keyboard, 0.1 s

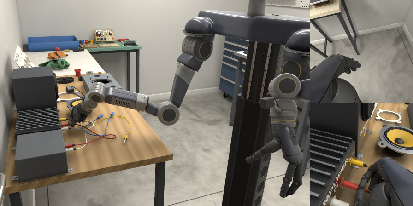R -364 585 1131, -44 86 -26, -35 10 93, 0, tips 18 36 106, 19 52 108, 6 43 69, -10 40 62, -21 39 56. L 305 451 618, -44 89 5, -55 -31 77, 96, tips 15 12 123, 21 -106 124, 4 -106 125, -13 -107 122, -28 -104 102. Base. Camera 613, 1 38 93, 100 -3 0

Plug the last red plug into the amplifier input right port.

R> thumb -1 -1 2 index -1 0 2 middle 0 0 -2 ring 0 0 -2
